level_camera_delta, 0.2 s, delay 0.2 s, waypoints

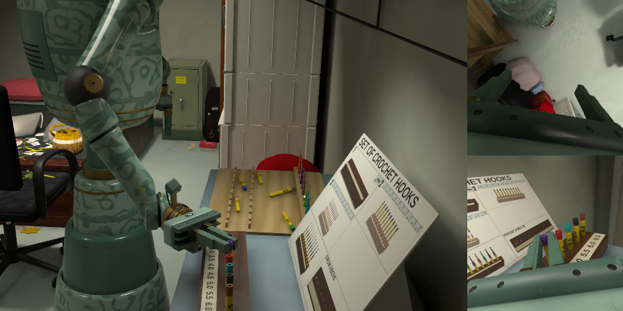R -1 458 871, 71 0 -70, -70 0 -71, 11. L -247 482 1761, 0 100 0, -62 0 79, 110. Base. Camera 566, 1 31 95, 100 -2 0

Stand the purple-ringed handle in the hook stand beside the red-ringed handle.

R500509500501501500489 L500500500 B500500501
